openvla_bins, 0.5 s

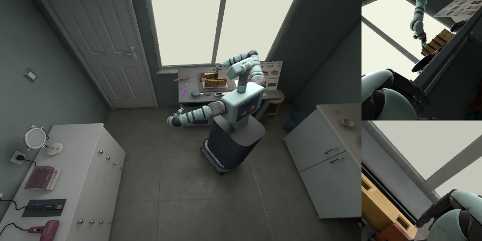R 417 -561 1749, 3 50 87, -3 -87 50, 12, tips 12 22 105, 12 57 106, 5 36 62. L 17 -95 1631, 34 -12 93, -42 87 26, 18, tips 13 -24 105, 18 -55 105, 3 -55 106. Base. Camera 1996, -4 -57 -82

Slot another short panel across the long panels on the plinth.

128 133 135 128 128 128 38 128 128 128 128 128 128 128 128 128 128 128 128 128 128 128 58 128 128 128 128 128 128 128 128 128 128 128 128
